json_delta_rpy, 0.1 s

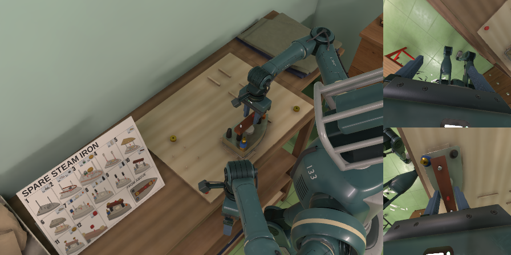R 337 -267 139, 2 -1 -100, 89 -46 2, 35. L 300 186 266, 0 0 -100, 0 -100 0, 110. Base. Camera 245 739 1361, 18 -58 -79, -95 -31 0

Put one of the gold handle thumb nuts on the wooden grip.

{"right": {"position": {"x": 9.8, "y": 2.6, "z": 10.8}, "rotation": {"roll": 0.0, "pitch": 0.0, "yaw": 1.9}}}
